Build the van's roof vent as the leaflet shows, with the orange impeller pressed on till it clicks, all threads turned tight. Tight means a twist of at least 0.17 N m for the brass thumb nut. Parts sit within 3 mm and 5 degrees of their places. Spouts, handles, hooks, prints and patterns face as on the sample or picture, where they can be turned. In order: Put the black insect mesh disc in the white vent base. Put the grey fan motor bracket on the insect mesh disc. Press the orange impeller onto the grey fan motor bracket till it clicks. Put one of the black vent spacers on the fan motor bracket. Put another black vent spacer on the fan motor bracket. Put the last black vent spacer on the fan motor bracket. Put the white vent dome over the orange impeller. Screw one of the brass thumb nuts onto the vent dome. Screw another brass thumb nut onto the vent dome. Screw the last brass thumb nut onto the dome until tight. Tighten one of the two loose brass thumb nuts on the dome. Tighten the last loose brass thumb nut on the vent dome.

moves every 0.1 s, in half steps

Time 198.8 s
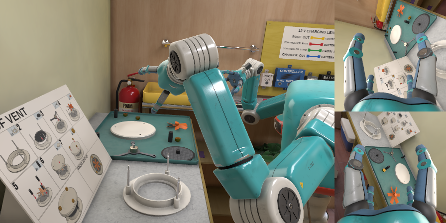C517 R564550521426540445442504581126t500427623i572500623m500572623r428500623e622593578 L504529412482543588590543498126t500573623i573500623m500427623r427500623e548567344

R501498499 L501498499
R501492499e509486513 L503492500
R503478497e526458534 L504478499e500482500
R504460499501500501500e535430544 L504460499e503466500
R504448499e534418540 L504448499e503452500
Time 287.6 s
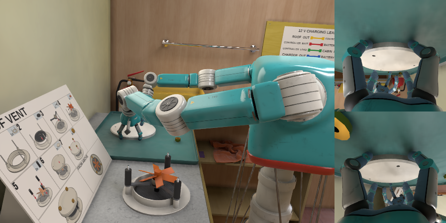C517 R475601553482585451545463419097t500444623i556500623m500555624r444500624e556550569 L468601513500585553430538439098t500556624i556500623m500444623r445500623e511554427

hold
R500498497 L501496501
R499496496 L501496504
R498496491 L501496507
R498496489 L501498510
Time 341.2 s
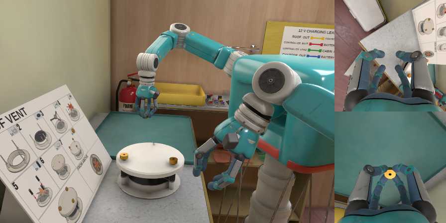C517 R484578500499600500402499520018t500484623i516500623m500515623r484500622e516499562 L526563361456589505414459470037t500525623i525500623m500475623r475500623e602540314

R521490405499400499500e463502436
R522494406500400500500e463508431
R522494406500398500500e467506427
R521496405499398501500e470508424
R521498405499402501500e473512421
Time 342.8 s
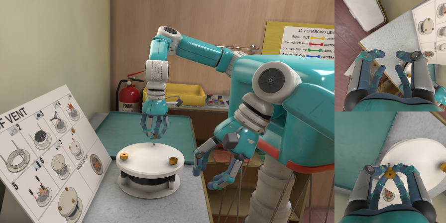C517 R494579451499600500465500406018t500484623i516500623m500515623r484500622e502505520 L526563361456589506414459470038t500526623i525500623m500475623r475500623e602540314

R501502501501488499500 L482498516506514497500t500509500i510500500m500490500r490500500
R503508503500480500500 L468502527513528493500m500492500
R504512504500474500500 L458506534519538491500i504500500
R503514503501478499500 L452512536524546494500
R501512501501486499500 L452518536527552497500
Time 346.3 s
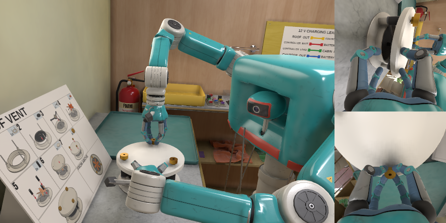C517 R494584452500600498453502588017t500484623i515500623m500515623r484500622e504498517 L495593404499543590429436530057t500536623i534500623m500466623r461500623e567572351

R503504503500608500500i478501487m498475484 Lt500494499i490500498m500510498r510500498
R503504503501608499500i478501487m498475485r519501490
R503504503501608499500i478501487m498475485r519501490e512476478
R503504503501608499500i478501487m498476485r518501490 Lt500494499i498500499m500502499
R503504503501608499500m498476485r519501490
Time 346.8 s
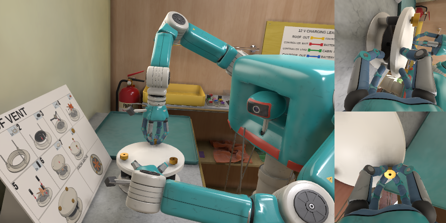C517 R494584452498600498547503588017t500484623i515500623m500515623r484500622e507492513 L495593404499543590429436530047t500535623i525500621m500475621r461500623e567573351

R503504503501608499500i478501487m498476485r519501490 Lt500496499i502500500m500498500r508500499
R503506503501608499500m498476485r519501490 Lt500497499i504500501m500496501r506500499
R503506503501606499500i478501488m498476485r519501490e518476470 Li505500501m500495501r505500499
R503506503501608499500i478501488m498476485r519501490 Lt500498500r504500500
R504506502501608499500i479501488m498476485r519501490 Lt500496500i501500500m500499500r506500499
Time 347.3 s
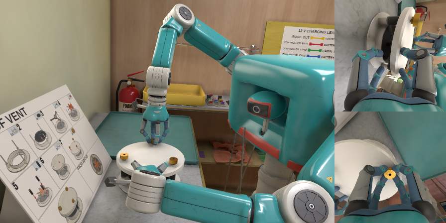C517 R494584452497600499598503520017t500484623i515500623m500515623r484500622e512486506 L495593404499543590429436530051t500536623i529500622m500471622r461500623e567573351

R504506504501608499500i479501488m498476485r519501490 Lt500494499i496500499m500504499r510500499
R504506504501608499500i479501488m497476485r519501490
R503506503503608497500t499517491i479501488m497476485r519501490
R503506503503608497500i479501488m497476485e509496478
R503506503501606499500t499517491i479501488m497476485e500504492 Le501508507
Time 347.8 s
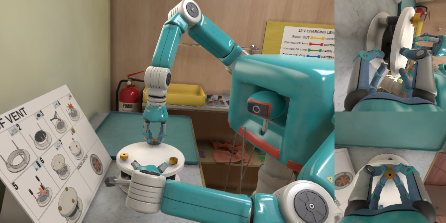C517 R494584452498600501564502423017t500484623i515500623m500515623r484500622e516481499 L495593404499543590429436530048t500535623i525500621m500475621r461500623e567572351

R503508503501608499500t499517491i479501488m497476485
R504508504501602499500t499517491i479501488m497476485 Lt500496500i502500501m500498501r507500499
R504506504501564499500i479501488m497476485 Lt500497500i503500501m500497501r506500500
R504506504501524499500i479501488m497476485r519501489 Li504500501m500496501r505500500
Rt499516491i479501488m497476485r519501489 Lt500498500i504500501m500496501r504500500
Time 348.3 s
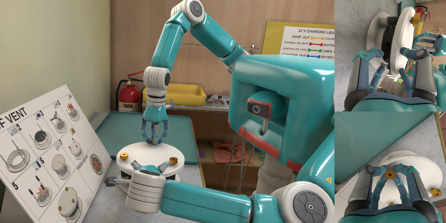C517 R494584452499600501512501401017t500484623i515500623m500515623r484500622e519480496 L495593404499543590429436530051t500536623i528500622m500472622r461500623e567573351

Rt499516491i479501488m497475485r519501489
Rt499513494i484501492m498481490r515501493 Lt500496499i501500500m500499500r506500499
R503506503499494499500t500504498i494500498m499493497r505500498 Lt500494499i497500499m500503499r509500499
R500504503499486499500t500499500i501500500m500501500r499500500 Lt500493499i495500499m500505499r510500499
R499502501497470500500t500498500i502500500m500502500r498500500
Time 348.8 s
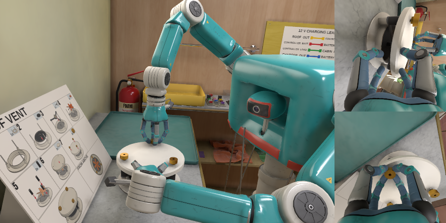C517 R494584452499600500519500402020t500483623i516500623m500517623r483500623e518480497 L495593404499543590429436530049t500535623i527500622m500473622r461500623e567573351

R499500501497448500500t500497500i503500500m500503500r497500500e482514525 Lt500494499
R499500501497420500500t500496500i504500500m500503500r496500500 Lt500495499i499500500m500501500r509500499
R497498500499400501500t500495500i506500500m500506500r495500500 Lt500496499i502500500m500498500r507500499
R499498499499390501500r497500500 Lt500497500i504500501m500496501r506500500
R500498500500388500500i503500500 Lt500498500i505500501m500495501r505500500
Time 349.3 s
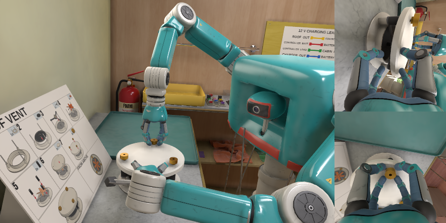C517 R494584452499600498579500438031t500478623i522500623m500522623r478500623e513485504 L495593404499543590429436530049t500536623i527500622m500473622r461500623e567573351

R500498500500386500500 Li504500501m500496501r504500500
R499498499499388501500r499500501
R499498499499388501500 Lt500496499i499500499m500501499r507500499
R500498500500388503500 Lt500494499i496500499m500504499r509500499
R500498500500386503500r498500501 Lt500493499i495500499m500505499r510500498
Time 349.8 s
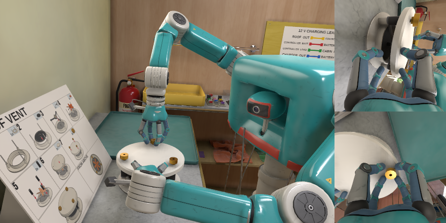C517 R494584452499600499589502546033t500477623i523500623m500524623r478500623e508492511 L495593404499543590429436530051t500536623i528500622m500472622r461500623e567573351

R500498500500388500500e490518515
R500498500500388500500r499500500 Lt500494499
R500498500499388501500 Lt500495499i500500499m500500499r509500499
R500498500499388501500 Lt500496499i502500500m500498500r507500499
R500498500501388501500 Lt500497500i504500501m500496501r505500500
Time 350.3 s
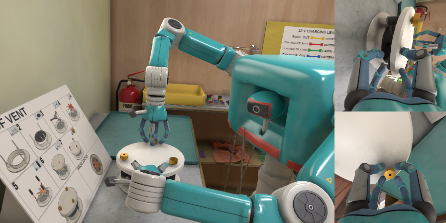C517 R494584452499600499506502600033t500477623i523500623m500524623r476500623e505498516 L495593404499543590429436530049t500536623i526500621m500474621r461500623e567573351

R499498499501388501500 Lt500498500i505500502m500496502
R500498500499386501500e494516508 Lt500496499i501500500m500499500r507500499
R500498500499388501500 Lt500495499i499500500m500501500r508500499
R500498500500388500500 Li498500499m500502499
R500500500501388501500 Lt500494499i497500499m500503499r509500498
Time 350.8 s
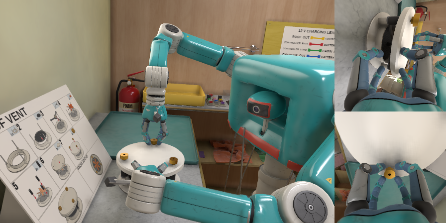C517 R494584452499600499417500556033t500477623i523500623m500524623r476500623e503503518 L495593404499543590429436530050t500536623i528500622m500472622r461500623e567573351

R500500500500386503500e495514507
R500498500499386501500 Li499500500m500501500r509500499
R500498500500386500500 Lt500495499
R499498499501388501500
R499498499500388503500e497512503 Li501500500m500499500r508500499
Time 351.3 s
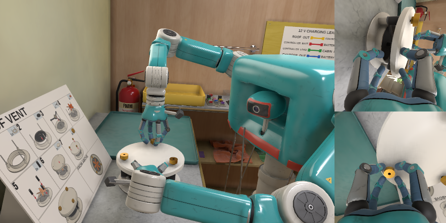C517 R494584452499600499406499467033t500477623i523500623m500524623r476500623e502507520 L495593404499543590429436530049t500536622i527500621m500474621r461500623e567573351

R500498500501388501500 Lt500496500i502500501m500498501r507500500
R500498500500396500500 Lr506500500
R500498500500434500500
R500498500500474500500 Lm500499500
Lt500497500i502500500m500498500r505500500
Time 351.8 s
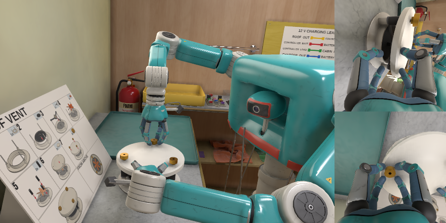C517 R494584452499600499451499413033t500477623i523500623m500524623r476500623e501509521 L495593404499543590429436530051t500536623i528500622m500472622r461500623e567573351

Lt500498500m500497500
Li503500501r504500500
Lt500497499i501500500m500499500r505500499
R500498500500502500500t500505500i495500500m500495500r505500500 Lt500494499i496500499m500504499r510500499
R500498500500506500500 Lt500493499i494500498m500506499r511500498
R500498500500516500500t500505500i495500500m500495500r506500500
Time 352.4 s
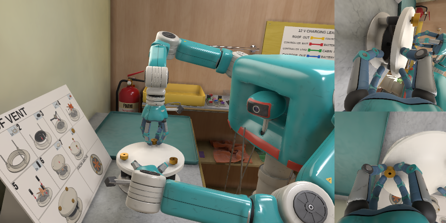C517 R494584452499600499449499414027t500480623i520500623m500521623r479500623e501509521 L495593404499543590429436530050t500536623i527500622m500472622r461500623e567573351

R500498500500528500500i494500500m500494500r506500500
R500498500500550500500t500499500i494500500m500495500r506500500e503486494 Li499500500
R499500499500580500500t500499500i499500500m500494500r506500500 Lt500495499i502500501m500498500r508500499
R499500499500598500500i500500499m500494500r501500500 Lt500497499i504500501m500496500r506500499
R500500500499606499500t500505498i492500496m500495497r507500496 Lt500497500i505500501m500495501r505500500
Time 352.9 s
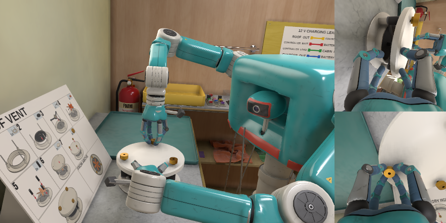C517 R494584452498600499407498463021t500480624i518500624m500514624r483500625e502507520 L495593404499543590429436530050t500536623i527500622m500473622r461500623e567573351

R500500500499606499500t500512495i482500491m500487492r516500491 Lt500498500m500496501r504500500
R501500499499606499500t500518491i475500486m500479486r525500485e505484493 Lt500496499i501500500m500500501r507500499
R501500499499606499500t500516492i477500488m500481489r523500487 Lt500493499i496500499m500504499r511500499
R501498499500606497500t500517491i476500486m500479487r525500485
R500498497500606497500i475499485r526499484
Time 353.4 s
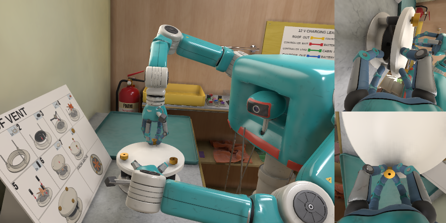C517 R494585452499600499417500556018t500482623i516500623m500513622r484500623e503504519 L495593404499543590429436530049t500536623i526500621m500474621r461500623e567573351

R500500497500608500500t500517491i475499485m500478486r526499484e506482489
R502500496500606500500 Lt500494499r509500499
R502500496499606499500 Lt500496499i502500500m500498500r507500499
R499500496499606499500 Lt500497500i504500501m500496501r506500499
R499500496499608499500e508480485 Lt500498500i505500501r505500500
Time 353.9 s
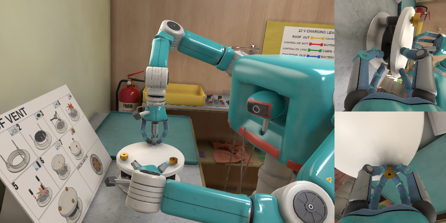C517 R494585453499600499501501600017t500483623i515500623m500514623r484500623e504500517 L495593404499543590429436530051t500536623i528500622m500472622r461500623e567573351

R499500496500606500500 Lt500497500i503500501
R499500496500606500500 Lt500495499i499500500m500501500r508500499
R499500496500606500500 Lt500493499i495500499m500504499r510500498
R497500497499606499500
R496502496499606499500e512478481 Li497500499
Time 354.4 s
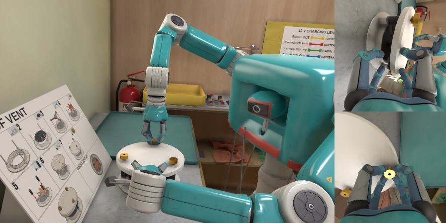C517 R494585452499600499578501563017t500483623i516500623m500514623r485500623e506494513 L495593404499543590429436530049t500536623i526500621m500474621r461500623e567573352

R497502497500606500500 Lt500495499i501500500m500499500r508500499
R497502497500608500500 Lt500496500i503500501m500497501r506500500
R496502498500608500500 Lt500497500i504500501m500496501r505500500
R496502498500606500500 Lt500498500i504500501m500496501r504500500
R496502498501606499500 Li504500501
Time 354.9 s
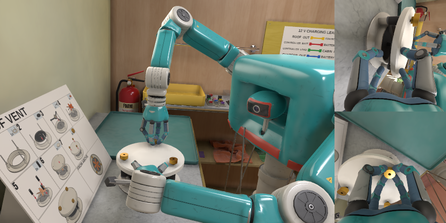C517 R494584452499600499596501471017t500483623i516500623m500514623r485500623e510488508 L495593404499543590429436530052t500536623i529500622m500471622r461500623e567573351

R496504501500606497500 Li502500500
R496504501500606500500i475499486m499478486r525499484 Lt500495499i497500499m500503499r508500499
R497504503500606500500 Lt500493498i494500498m500505498r511500498
R497504503501608499500 Li495500499m500505499
R497504503501584499500i475499485m499478486r525499484
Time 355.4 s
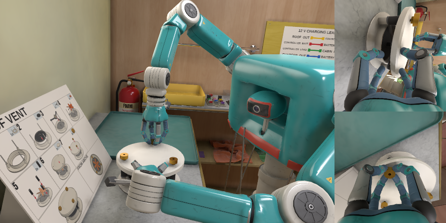C517 R494584452499600498522499402017t500483623i516500623m500514623r485500623e515482501 L495593404499543590429436530048t500536622i526500621m500474621r461500623e567573352

R498504504501542499500i475499485m499478486r525499484 Lt500494499
Ri475499485m499478486r525499484
Ri475499485m499478486r525499484 Lt500495499i502500500m500498500r508500499
Ri475499485m499478486r525499484 Lt500496500i504500501m500496501r506500499
R498504504500496500500t500509496i487499494m499488494r514499493 Lt500498500i505500501m500495501r505500500
R500504503500490500500t500501500i499500500m500499500r501500500 Lt500497500i503500501m500497501
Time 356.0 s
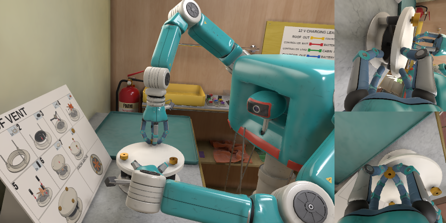C517 R494584452499600498512498401018t500483623i516500623m500514623r485500623e516481499 L495593404499543590429436530051t500536623i528500622m500472622r460500623e567573352

R500502503501478501500t500498500i501500500m500501500r499500500 Lt500494499i498500500m500502500r509500499
R500502503501460501500t500497500i502500500m500502500r498500500 Lt500493499i496500499m500504499r511500498
R500502503500434500500t500496499i503500499m500503499r497500499
R500500503500412500500t500496500i506500500m500507500r493500500
R499498501500398500500t500498500i505500500m500508500r494500500
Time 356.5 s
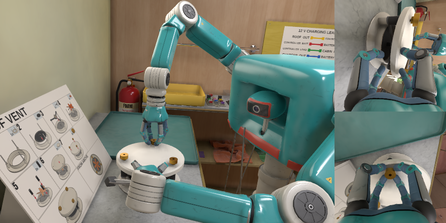C517 R494585452499600498555499417027t500478623i520500623m500519623r481500623e514484503 L495593404499543590429436530048t500536623i526500621m500475621r461500623e567573351

R500496500501394501500m500506500r496500500 Lt500495499i501500500m500498500r508501499
R500498500501394501500m500502500 Lt500496500i503500501m500497501r506501500
R500498500500394500500r498500500 Lt500497500i504500501m500496501r505501500
R499500499500394500500
R499500499499394501500 Lt500496499i501500500m500499500r507501499
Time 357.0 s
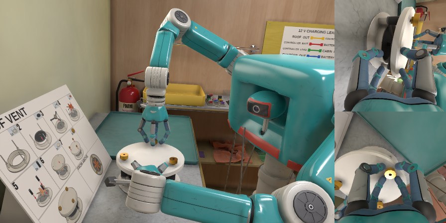C517 R494585452499600499600501499033t500477623i523500624m500523623r477500623e509490510 L495593404499543590429436530052t500536623i529500622m500471622r460500623e568573351

R501498499499396501500 Lt500495499i499500500m500502500r508501499
R500498500500396500500e491518514 Lt500493499i496500499m500504499r511501498
R500498500501394501500
R499498499500394503500r500500501
R500498500499394501500r501500500 Lt500494499i499500500r509501499
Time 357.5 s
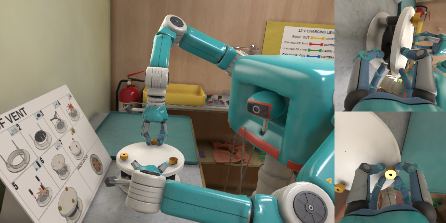C517 R494585452499600499565502576032t500477623i523500624m500523623r476500623e506496514 L495593404499543590429436530048t500536623i526500621m500474621r461500623e567573351

R500498500500394500500r501500500 Lt500496499i502500500m500498500r507501499
R500500500501394501500e493518507 Li504500501m500496501r506501500
R500500500501394501500t500499501 Lt500497500i505500501m500495501r505501500
R500498500500394500500 Lt500496500i502500501m500498501r507501500
R499498501500394500500 Lt500493499i497500499m500503499r511501498
